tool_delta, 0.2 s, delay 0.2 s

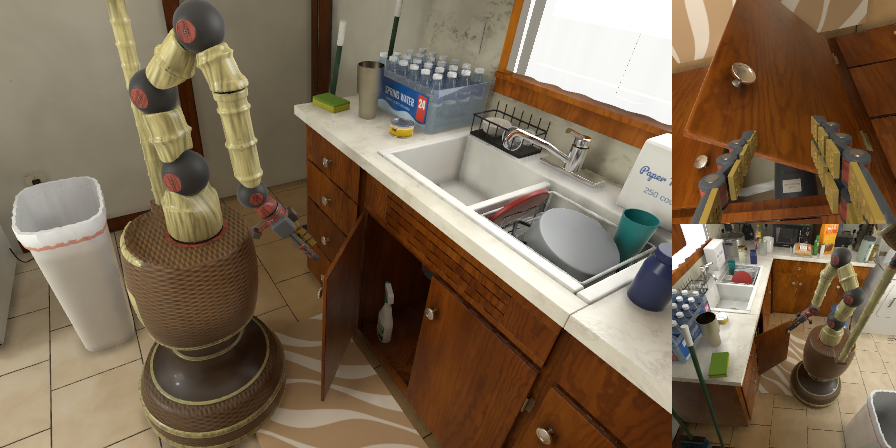R -53 822 1034, 55 82 18, -31 0 95, 56. Camera 1528, 2 57 82, 100 -3 0

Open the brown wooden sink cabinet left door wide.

R468506494479502471500
